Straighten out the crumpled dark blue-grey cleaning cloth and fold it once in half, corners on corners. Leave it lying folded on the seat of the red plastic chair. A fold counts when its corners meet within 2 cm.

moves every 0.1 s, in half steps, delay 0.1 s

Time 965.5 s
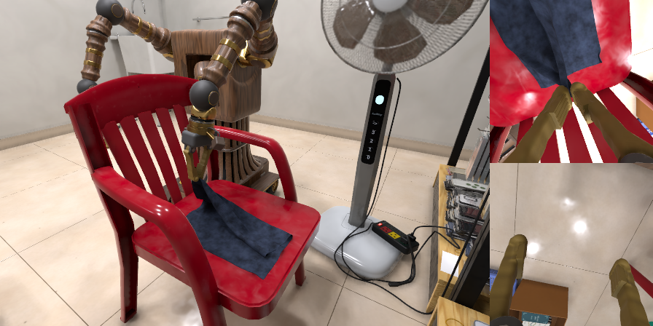C525 R355598504500600500583500444100e377476539 L465587410484598490443483420002e511477459

L457554462
L459556467
L464560471
L471562476
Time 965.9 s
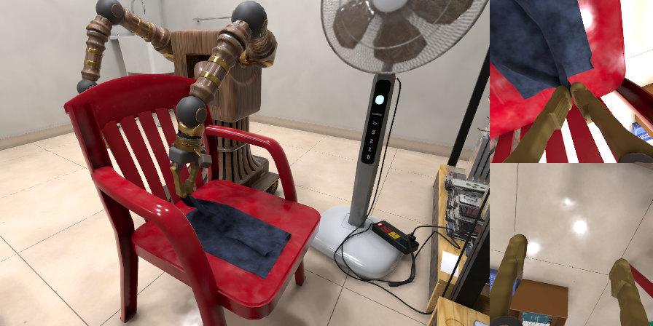C525 R355598504500600500583500444100e377476539 L458595403484598490443483420002e504488456

L475562482
L479562487
L484560492
L490556494
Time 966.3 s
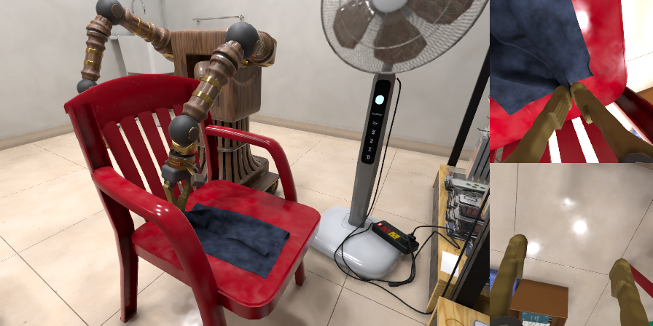C525 R355598504500600500583500444100e377476539 L454606399484598490443482420002e499500454

L493546497
hold
L499512504
hold
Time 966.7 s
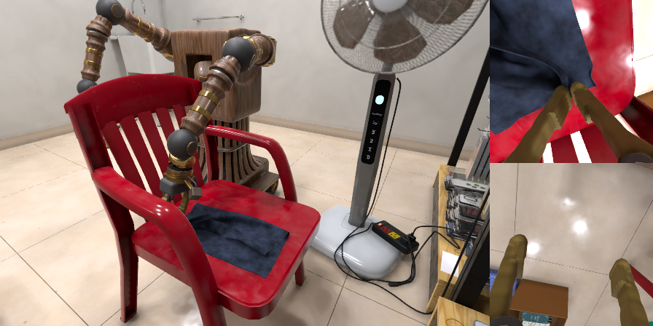C525 R355598504500600500583500444100e377476539 L452613398484598490443482420002e497509454

hold
L503498503
hold
hold
hold
